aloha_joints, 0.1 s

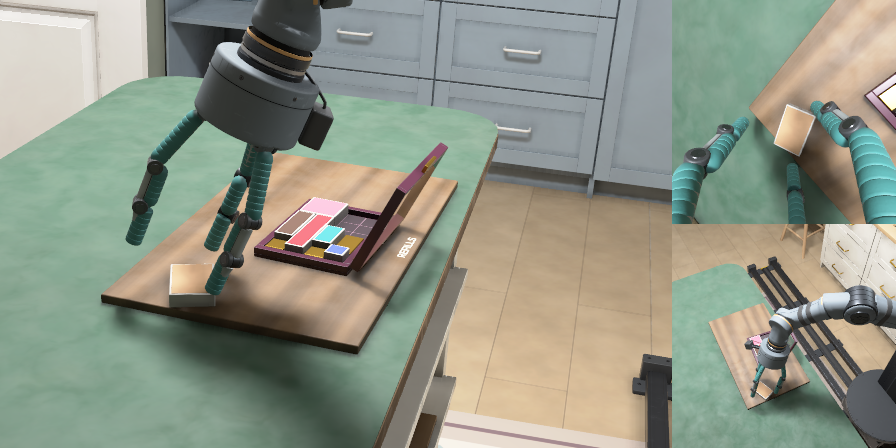R joints -38 73 68 59 13 51 122, 684 -149 53, 35 13 -93, -12 -98 -18, 90. Torso joints 803. Camera 342 705 494, 21 -89 -41, -97 -25 4
[-0.657, 1.277, 1.179, 1.030, 0.228, 0.890, 2.129, 0.70, 0.803]

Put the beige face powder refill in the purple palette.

[-0.658, 1.273, 1.195, 1.025, 0.237, 0.875, 2.130, 0.70, 0.803]
